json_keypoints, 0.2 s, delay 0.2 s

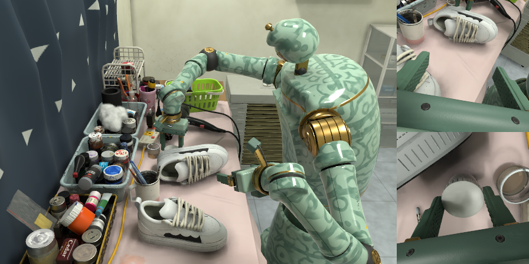R 579 -73 50, 1 1 -100, 96 -27 0, 56. L 385 313 218, 37 -80 -47, -91 -41 -1, 92. Camera 509 1079 770, -2 -87 -49, -100 1 2
{"right": {"points": [578.4, -74.8, 169.7, 542.5, -62.7, 49.6, 615.9, -83.6, 49.8]}, "left": {"points": [341.4, 409.9, 274.5, 334.4, 290.5, 217.8, 436.2, 336.3, 218.7]}}

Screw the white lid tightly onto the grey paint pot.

{"right": {"points": [577.6, -77.0, 161.1, 564.7, -44.9, 41.5, 592.4, -105.0, 40.7]}, "left": {"points": [342.4, 409.6, 274.4, 335.3, 290.2, 217.7, 437.2, 336.0, 218.5]}}
